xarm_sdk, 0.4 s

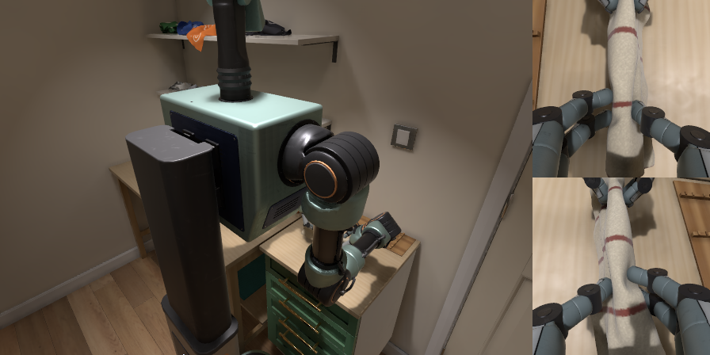R 476 -44 77, 18 64 -75, 98 -3 21, 12, tips 0 -15 145, 12 13 146, -12 16 146. L 478 78 77, 14 -48 -86, -98 4 -17, 12, tips 0 15 144, 12 -15 146, -12 -14 146. Base. Camera -307 -472 816, 60 65 -48, 72 -69 -3
right.set_servo_cartesian([476.2, -43.8, 77.0, 164.3, -39.2, 98.3])
right.set_gripper_position(84)
right.move_thumb(0.0, -15.2, 144.7)
right.move_index(11.5, 13.2, 145.7)
right.move_middle(-11.5, 15.7, 146.2)
left.set_servo_cartesian([478.0, 77.7, 77.2, -168.6, -28.1, -97.5])
left.set_gripper_position(83)
left.move_thumb(0.0, 14.7, 144.4)
left.move_index(11.5, -15.2, 145.9)
left.move_middle(-11.5, -14.1, 146.2)
base.move(0.0, 0.0, 0.0)

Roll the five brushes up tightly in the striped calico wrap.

right.set_servo_cartesian([466.6, -43.3, 63.7, 162.8, -39.1, 99.0])
right.set_gripper_position(70)
right.move_thumb(0.0, -13.3, 144.2)
right.move_index(11.5, 12.3, 145.5)
right.move_middle(-11.5, 15.0, 145.7)
left.set_servo_cartesian([468.1, 78.1, 64.4, -167.6, -27.9, -98.0])
left.set_gripper_position(71)
left.move_thumb(0.0, 13.6, 144.0)
left.move_index(11.5, -14.2, 145.7)
left.move_middle(-11.5, -13.1, 145.9)
